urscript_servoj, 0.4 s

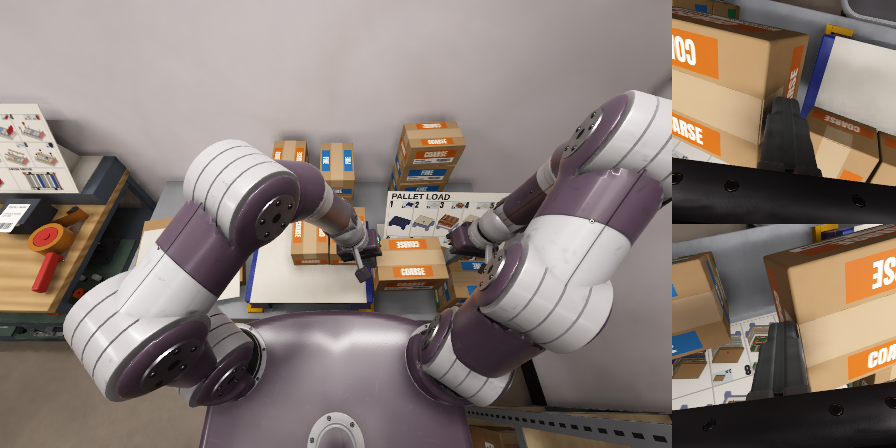R joints 33 18 21 124 29 29 -61, 307 -287 296, 1 27 -96, -1 96 27, 0. L joints -39 1 55 97 57 21 -14, 301 -92 293, 0 -39 -92, 0 92 -39, 0. Torso joints 784. Base. Head 0 58. Camera 10 -1 945, 53 0 -85, 0 -100 0
servoj([0.5755, 0.3115, 0.3673, 2.1572, 0.5105, 0.5010, -1.0570]) # right
rq_move(255) # right
servoj([-0.6768, 0.0224, 0.9590, 1.6924, 0.9999, 0.3686, -0.2497]) # left
rq_move(255) # left
set_torso([0.784])
set_base([0.000, 0.000, 0.0000])
set_head([-0.0008, 1.0134])

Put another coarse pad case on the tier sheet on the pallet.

servoj([0.3215, 0.2737, 0.4453, 2.2493, 0.9674, 0.4846, -1.2513]) # right
servoj([-0.3433, -0.1189, 1.0490, 1.8504, 1.1516, 0.4607, -0.7406]) # left
set_torso([0.788])
set_head([-0.0030, 1.0126])
